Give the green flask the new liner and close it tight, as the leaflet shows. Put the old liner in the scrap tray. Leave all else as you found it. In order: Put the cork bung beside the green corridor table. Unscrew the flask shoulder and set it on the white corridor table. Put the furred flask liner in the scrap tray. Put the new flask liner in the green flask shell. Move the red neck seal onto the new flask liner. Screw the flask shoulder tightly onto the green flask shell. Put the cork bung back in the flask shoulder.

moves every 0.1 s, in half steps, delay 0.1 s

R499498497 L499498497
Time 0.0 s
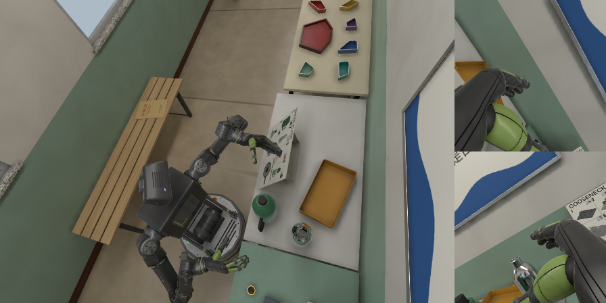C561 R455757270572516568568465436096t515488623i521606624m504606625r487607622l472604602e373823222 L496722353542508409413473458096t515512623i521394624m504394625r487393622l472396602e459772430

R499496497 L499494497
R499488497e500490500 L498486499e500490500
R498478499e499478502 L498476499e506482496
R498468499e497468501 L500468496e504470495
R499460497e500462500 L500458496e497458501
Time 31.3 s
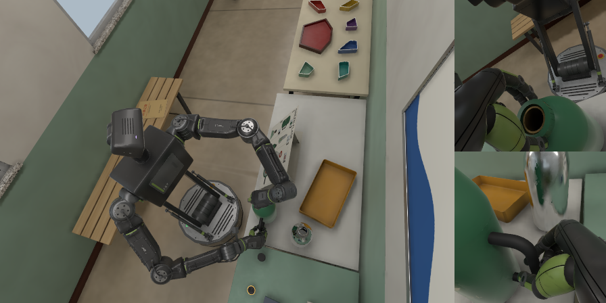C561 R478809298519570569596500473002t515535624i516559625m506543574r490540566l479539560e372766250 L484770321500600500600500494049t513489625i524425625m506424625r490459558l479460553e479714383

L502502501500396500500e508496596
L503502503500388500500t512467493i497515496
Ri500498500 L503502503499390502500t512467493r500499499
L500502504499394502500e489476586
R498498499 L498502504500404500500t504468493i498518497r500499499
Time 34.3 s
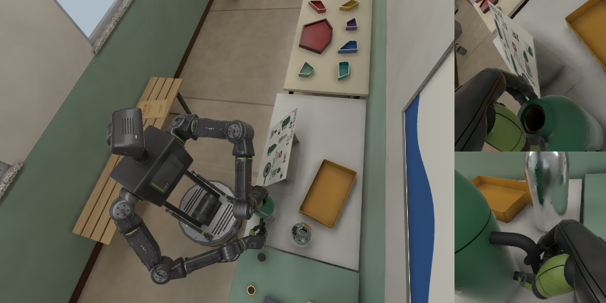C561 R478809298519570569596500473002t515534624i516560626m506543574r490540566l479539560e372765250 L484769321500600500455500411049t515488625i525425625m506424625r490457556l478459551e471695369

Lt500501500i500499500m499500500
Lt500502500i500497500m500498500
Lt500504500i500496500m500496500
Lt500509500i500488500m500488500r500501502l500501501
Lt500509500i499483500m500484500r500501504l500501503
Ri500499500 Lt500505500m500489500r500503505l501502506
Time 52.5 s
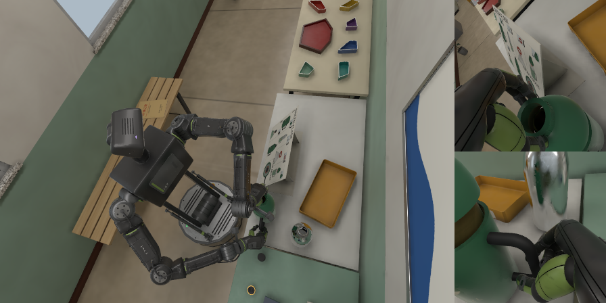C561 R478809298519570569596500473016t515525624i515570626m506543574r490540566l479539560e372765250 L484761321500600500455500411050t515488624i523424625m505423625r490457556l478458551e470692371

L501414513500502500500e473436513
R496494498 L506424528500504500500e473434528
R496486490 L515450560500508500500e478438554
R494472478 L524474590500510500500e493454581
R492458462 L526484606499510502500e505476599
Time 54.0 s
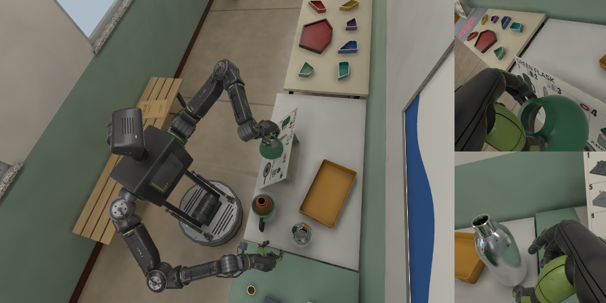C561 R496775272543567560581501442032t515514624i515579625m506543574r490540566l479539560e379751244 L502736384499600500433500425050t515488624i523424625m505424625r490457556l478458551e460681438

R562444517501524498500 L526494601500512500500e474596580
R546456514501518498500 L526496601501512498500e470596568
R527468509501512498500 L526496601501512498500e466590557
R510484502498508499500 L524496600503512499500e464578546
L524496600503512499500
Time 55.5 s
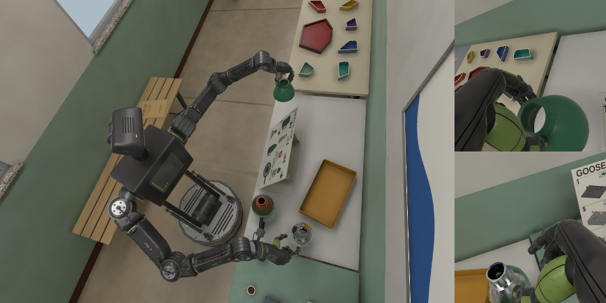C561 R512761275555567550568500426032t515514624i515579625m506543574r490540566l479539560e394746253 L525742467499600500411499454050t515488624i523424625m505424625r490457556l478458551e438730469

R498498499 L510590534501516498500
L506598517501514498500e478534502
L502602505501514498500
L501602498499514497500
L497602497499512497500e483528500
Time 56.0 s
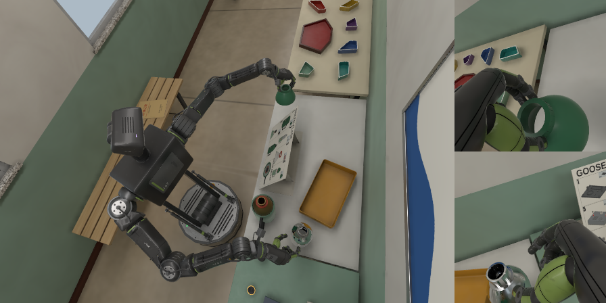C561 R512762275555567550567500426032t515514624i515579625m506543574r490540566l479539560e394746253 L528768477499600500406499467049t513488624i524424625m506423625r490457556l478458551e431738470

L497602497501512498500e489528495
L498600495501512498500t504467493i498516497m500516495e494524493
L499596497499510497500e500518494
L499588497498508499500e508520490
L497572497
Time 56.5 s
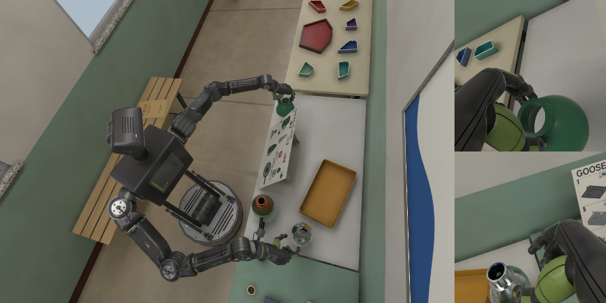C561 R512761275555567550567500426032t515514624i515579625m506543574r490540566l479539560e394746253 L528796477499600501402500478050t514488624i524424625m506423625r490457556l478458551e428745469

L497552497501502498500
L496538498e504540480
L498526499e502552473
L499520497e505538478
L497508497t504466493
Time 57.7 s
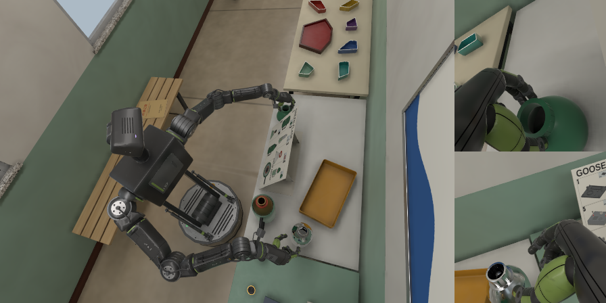C561 R512762275555567550567500426032t515514624i515579625m506543574r490540566l479539560e394746253 L529812476500600501402500481051t514489624i524424625m506423625r490457556l478458551e430755464

Lt500504500i500495500m500495500
Lt501512500i500483500m500484500r500502504l501502503
L496490498t501509500i500486500m500486500r500501503l500501503
L496474498t501504500i500492500r500502506l500502505
L496456498498500499500m500499500r500500504l500501503
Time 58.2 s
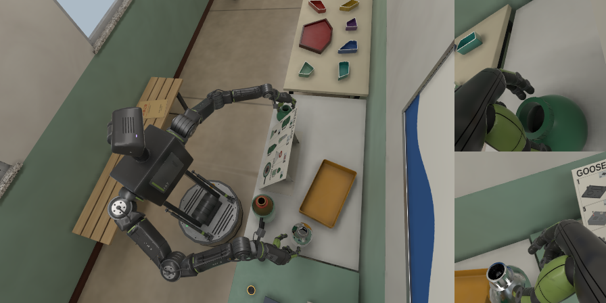C561 R512761275555567550567500426032t515514624i515579625m506543574r490540566l479539560e394746253 L528812477500600501402500480078t514500624i524408626m506408625r490458559l478459554e429755464

L494430493496502498500r500500504
L493410486494504500500r500500502l501500502e495480513
L492400477490506498500r500500502e498482510
L488396471487508499500r500500502e501482509
L487394469487508499500l500500502e506480507
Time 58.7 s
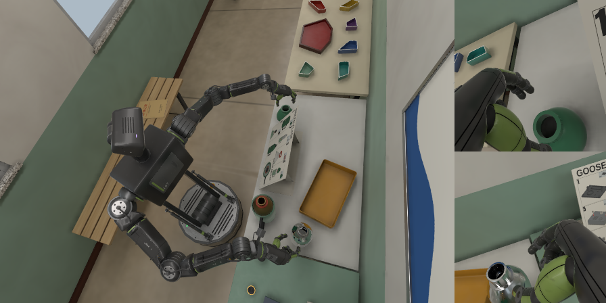C561 R512761275555567550568500426032t515514624i515579625m506543574r490540566l479539560e394746253 L527791473501600494401500484077t515499624i524407626m506408625r490459564l479460558e427751467

L488396467486508498500r500501501e509480506
L488398461484510498500r500501501e514480503
L485404453483510500500e514482502
L481410440484510498500e509478506
L477424430484510498500e501476509
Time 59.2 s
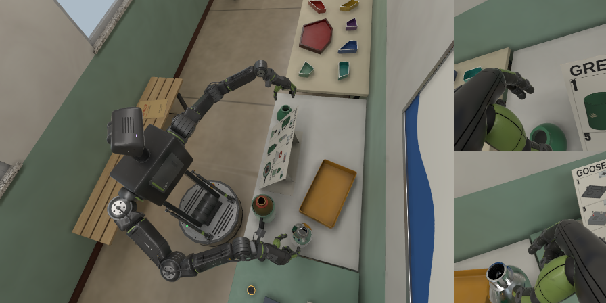C561 R512761275555567550568500426032t515514624i515579625m506543574r490540566l479539560e394746253 L524764461502598480400500492077t515499624i524407626m506408625r490460566l478461560e429746469

L473440418482510501500e502484505
L470454408482510501500e506494500
L471470402484510502500e503504497
L472482400484508502500e503506497
L470490397484508502500e503504497
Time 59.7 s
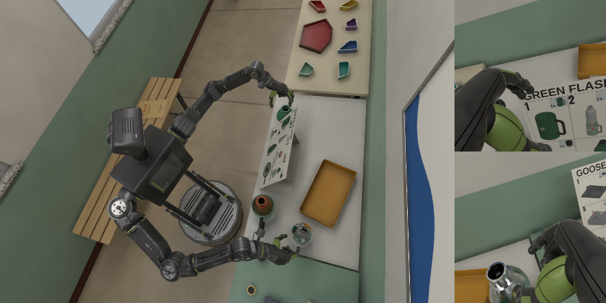C561 R512761275555567550567500426032t515514624i515579625m506543574r490540566l479539560e394746253 L517752437499594466400499501077t515499624i524407626m506408625r490460566l478461560e429744469

L468496398484508502500e502506496
L470496399485508500500e499494502
L470498399485508500500e500482506
L470498399485508500500e507484503
L470498397485508500500
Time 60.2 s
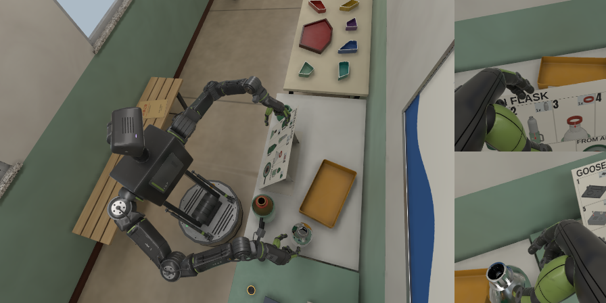C561 R512761275555567550567500426032t515514624i515579625m506543574r490540566l479539560e394746253 L509751408495589454400498508077t515499624i524407626m506408625r490460566l478461560e429743470

L470498397485508500500e516468504
L468498398485508500500
L468498398485508500500e525450502
L470498397485510500500e536438495
L470500397484510502500e543438489
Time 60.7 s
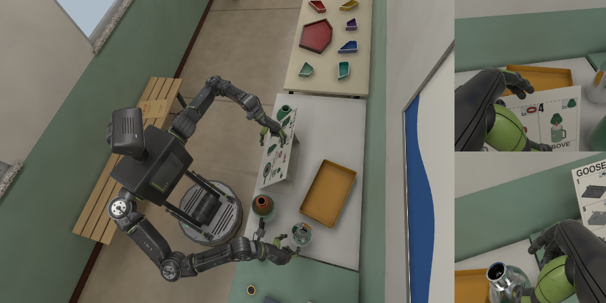C561 R512761275555567550567500426032t515514624i515579625m506543574r490540566l479539560e394746253 L501751380490581443401499516077t515499624i524407626m506408625r490460566l478461560e434734470

L470502397482510501500e549444481
L472506400485508500500e555446471
L473512401487506501500e564448459
L474520405488506502500e567454452
L475526412488506502500
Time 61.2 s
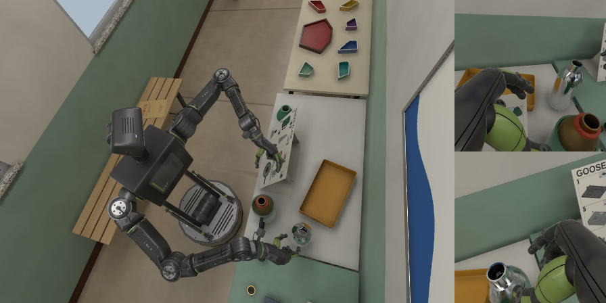C561 R512762275555567550567500426032t515514624i515579625m506543574r490540566l479539560e394746253 L493754352483573433403500524077t515499624i524407626m506408625r490460566l478461560e448718463

L480522433491504501500
L485516457494502500500
L492506482496502500500
hold
hold
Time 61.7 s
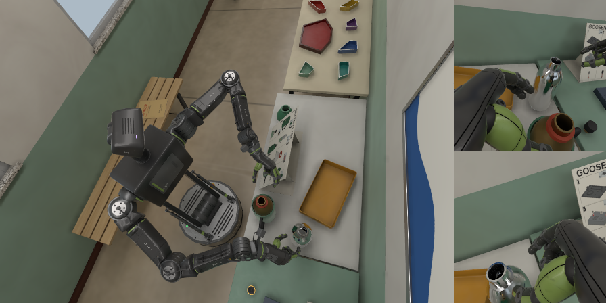C561 R512762275555567550568500426032t515514624i515579625m506543574r490540566l479539560e394746253 L489759339479568430404500528077t515499624i524407626m506408625r490460566l478461560e459713454

L498496499
hold
hold
L497498497
L497498497
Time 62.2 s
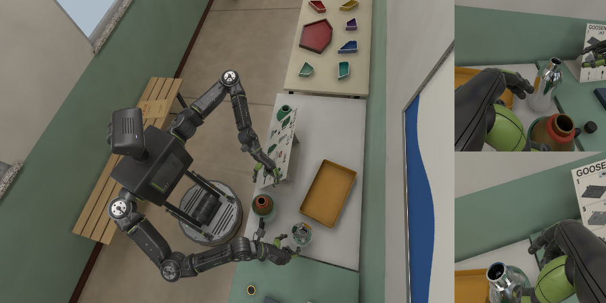C561 R512762275555567550568500426032t515514624i515579625m506543574r490540566l479539560e394746253 L489759339480568429404500528077t515499624i524407626m506408625r490460566l478461560e459713453

hold
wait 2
Lt500501500i498498500m500506499
Lt500505500i496494500m499526491
Lt500509500i493490499m499541473
Lt500511499i493490498m500537458
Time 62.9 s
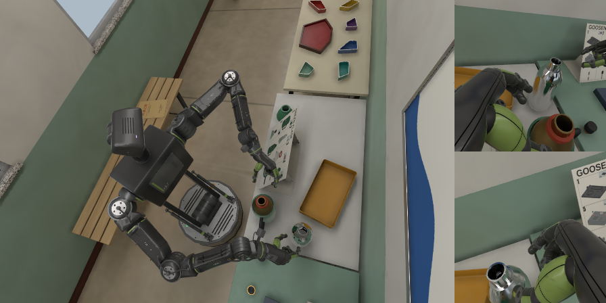C561 R512762275555567550568500426032t515514624i515579625m506543574r490540566l479539560e394746253 L490759339480568429404500528073t515503624i521402626m505427619r490460566l478461560e460713453

Lm501521462
hold
Lm501501492
Lm500500497
R499500502t500497500i500503500 L497500497t501490501i500505501
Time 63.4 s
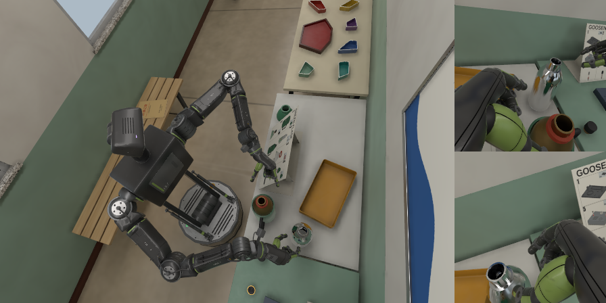C561 R512762275555567550568500426032t515514624i515579625m506543574r490540566l479539560e394746253 L489759339480568429404500528072t515512623i515394624m506456575r490460566l478461560e460713453

R509508510 L493508484t500484502i500511502
R521516522 L489518469t500486501i500513501
R533526531 L484528455t500489500i500513500
R540532536e537498543 L482534448t500491500i500511500
R534532533 L483534452t500496500i500504500
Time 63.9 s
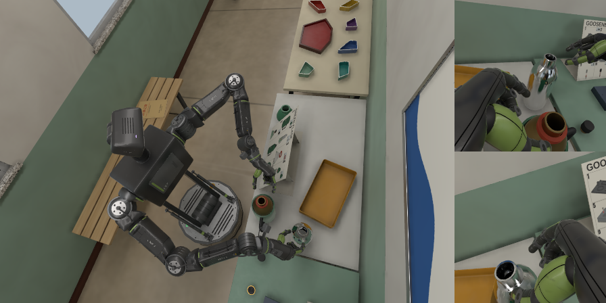C561 R518766281555567551568500426036t515512624i515582625m506543574r490540566l479539560e398747258 L487764331479568430404500528045t515494625i515412625m506456574r490460566l478461560e465713447

R526526526 L487530462501498498500t501486499i501514500m500500497r500500498l501500498
R518524520 L488524471t500496500i500506500m500500499r500500499l501500500
R512518518 L488518476t501484498i501517498m500500498r500500498l500500498
R506510511 L493510486t499505500i499495500m500500502r500500501l500500501
R501502503
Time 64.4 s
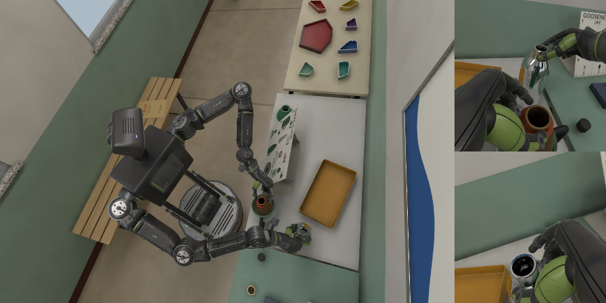C561 R525774287555567551568500426036t515512624i515582625m506543574r490540566l479539560e405747267 L484771322480568430404500527023t516480624i516428625m506456572r490460564l479460558e472717436

L498498499t499511500
Lt500504500
L496498498
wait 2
R494496498 L496498500
hold
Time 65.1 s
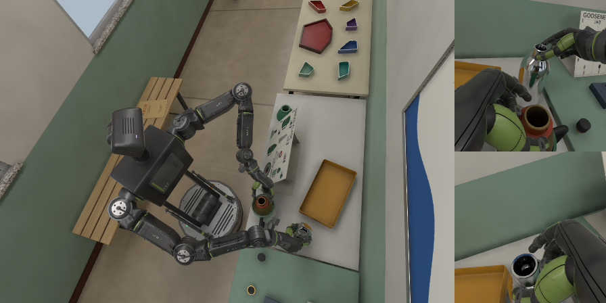C561 R525774287555567550568500426036t515512624i515582625m506543574r490540566l479539560e405747268 L485771322480568429404500527037t515489624i515418625m506456575r490460566l479461559e472717436

hold
hold
Rt500506500i499495500 Lt500494500i500505500
hold
Ri500495500 Lt500495500i500505500
Rt500504500i500495500 Lt500496500i500505500
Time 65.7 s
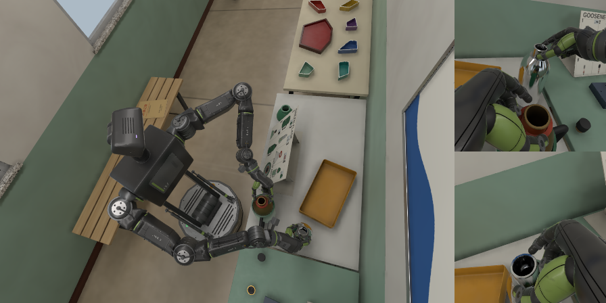C561 R525774287555567550567500426030t515516624i515579625m506543574r490540566l479539560e405747267 L484772322480568429404500527031t515485624i515421626m506456574r490460566l479461559e472717436

Rt500503500i500495500 Lt500496500i500505500
Rt500503500i500495500 Li500506500
Rt500503500i500495500 Lt500496500i500506500
Rt500504500i500495500 Lt500501500i500506500
Ri501495499 Lt500499500i500502500
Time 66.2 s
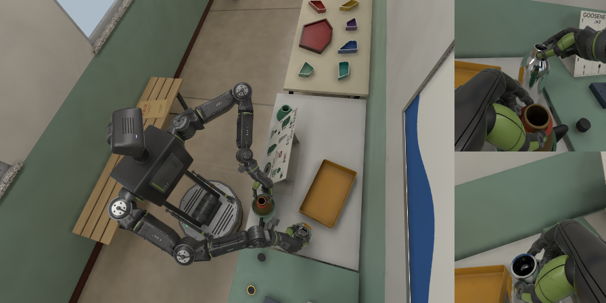C561 R525774287555567550568500426023t515520624i515572626m506543574r490540566l479539560e405747268 L484772322480568429404500527024t515481625i515428626m506456574r490460566l479461559e472717436

Rt501516497i502484496m500500498r500500498l500500498 Lt501487498i501512497m500500498r500500499l500500499
Rt502527492i504473491m500500497r500500497 Lt502474494i503522493m500500497r500500497l500500497
Rt503531490i505470489m500500497l501500497 Lt503467490i505531488m500500497
Rt503531490i505469489m500500497r500500497 Lm500500497r500500497l501500497
Rm500500497r500500497l501501497 Lm500500497r500500497
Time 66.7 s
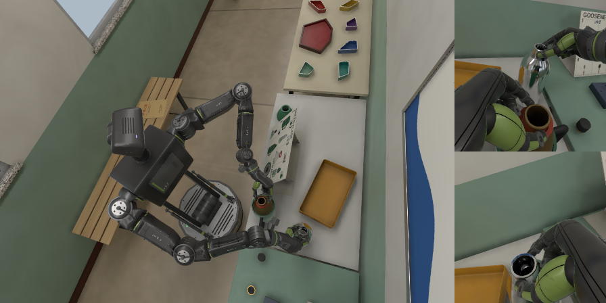C561 R525774287555567550567500426019t515523624i517570625m506543571r490540564l479539557e405747268 L484772322480568429404500527023t515481625i518430626m506456572r490460563l479460557e472717436

Ri497468487m500500497r500500497 Lt502468490i498531488m500500497l501499498
Rt507529491i492469487m500500497r500500497l500500498 Lt502468490i497531487m500500497r500500497l500499498
Rt515529491m500500497r500500497l500500498
Rt518533490i505473491m500500497l500500498 Lt504469489m500500497r500499497l500500498
L498498499
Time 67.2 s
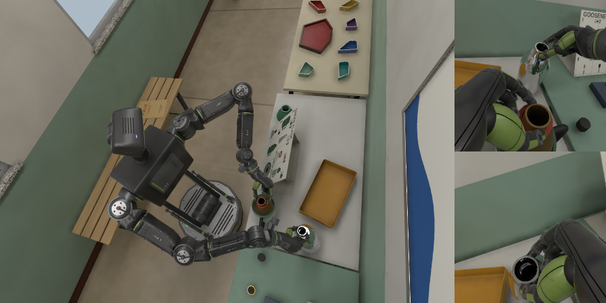C561 R525773287556566550568499426020t508521624i515568625m506543566r491540559l479540554e405747267 L484772322480568430404500527020t515478624i520431626m506456567r490460559l479459554e472717436

Rm500501498r499501498l500501499 Lt504469490m500500497l500499498
L498496499m500499498r500499499
R496500500t506532489i503471489l500501499
Rm500501499r500502499l500501499
Lt504469490m500500499r499499499
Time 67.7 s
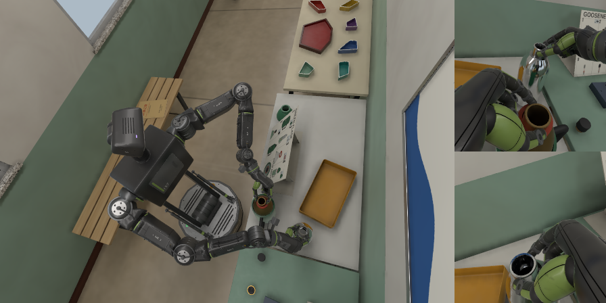C561 R525774287555567550568500426020t518522625i514569625m506544563r490541557l479541552e405747268 L485772322480568430404500527020t515478624i520431626m506455563r490458557l478459551e472717436

L497492501
L496476500
L496454498e497472501
Rt503531489 L496428498e494456509
L496406500e489450511
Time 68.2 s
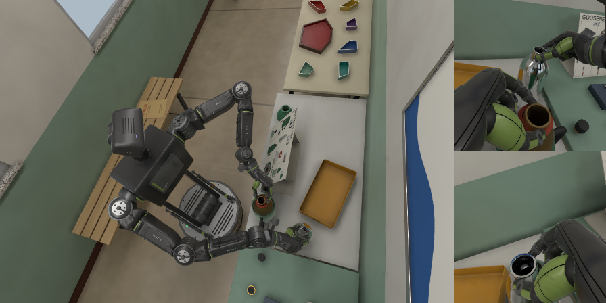C561 R525774287555567550568500426020t518522625i514569625m506545563r490542556l478542551e405747267 L485767322480568429404500527020t515478624i520431626m506455563r490458556l478458551e472715436

L497394501e486448514
L496394498e486450507
L496392498t505469490r500499499e485450505
Rt502531489 L498394499e485456505
L502406501498496499500e488466504
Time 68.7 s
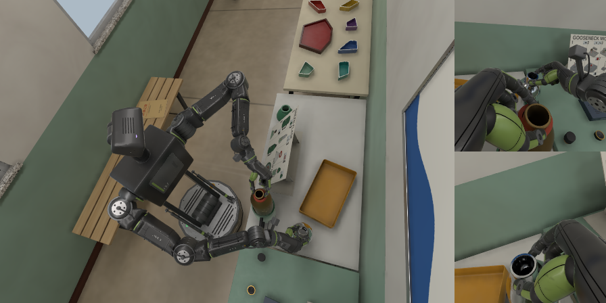C561 R525774287555567550568500426020t517522624i514569625m506545563r490542556l478542551e405747267 L485741322480568430404500527020t515478624i520431626m506455563r490457556l478458551e468701439

L506424500498492499500e491468496
L517454500500486500500e498478488
L529482503500480500500
L545496505500476500500
L556498506500476500500
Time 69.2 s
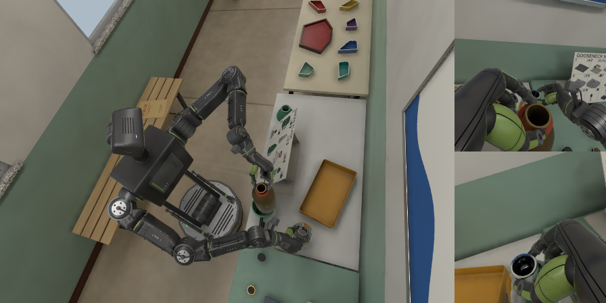C561 R525774287555567550568500426020t517522624i514569625m506545563r490542556l478542551e405747268 L489725323488568428401500517020t515478624i520431626m506455563r490457556l478458551e466694438

L569498506500476500500t506469490
L579498506500474500500
Rt501531490i505470489 L588504508500474500500e513498473
L594514508501472498500e515496469
L594528508499474497500e517506468
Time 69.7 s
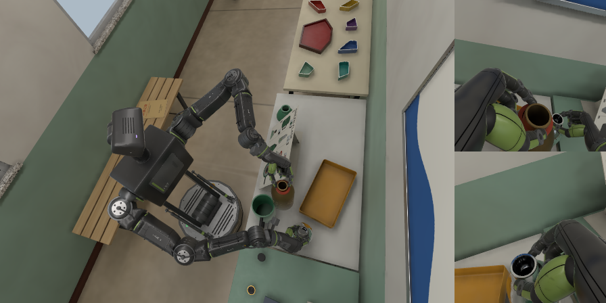C561 R525774287555567550568500426020t516522624i514569625m506545563r490542556l478542551e405747268 L511726324504568427400499493020t516478624i520431626m506455563r490457556l478458551e469694433

L594542508498476499500e521516465
L589552508500478500500e523520460
L583554508501478498500e522520457
L575544507501482498500
L567528506500488500500
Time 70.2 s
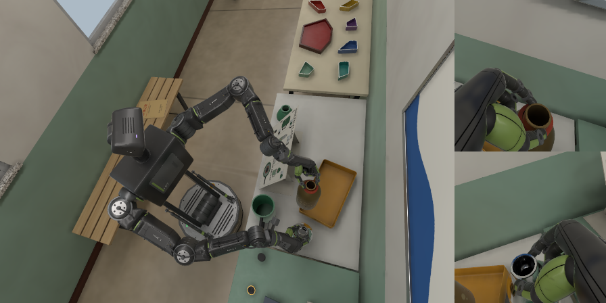C561 R525774287555567550567500426020t516522624i514569625m506545563r490542556l478542551e405747267 L537739326521568430404500472020t516478624i520431626m506455563r490457556l478458551e474697424

L554510505
L543498505
L532492502499500497500
L521494502
L511494500
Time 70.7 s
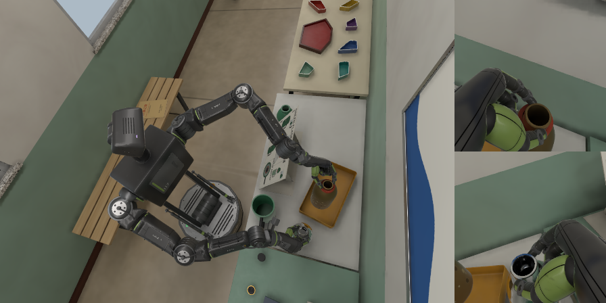C561 R525774287555567550567500426020t516522624i514569625m506545563r490542556l478542551e405747267 L553743328524568431406500467020t516478624i520431626m506455563r490457556l478458551e477700417

L504494500t506468490
hold
hold
hold
hold
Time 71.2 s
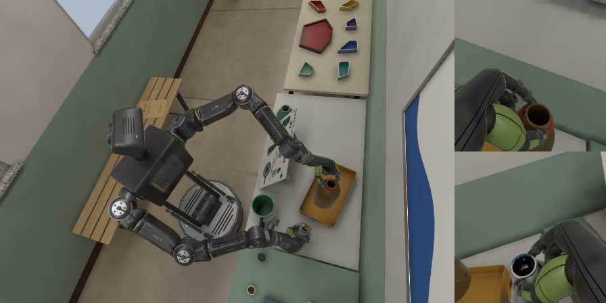C561 R525774287555567550567500426020t516522624i514569625m506545563r490542556l478542551e405747267 L555743328525568431406500467020t517479624i520431626m506455563r490457556l478458551e477701416

Rt500531490
L494496500
hold
hold
hold
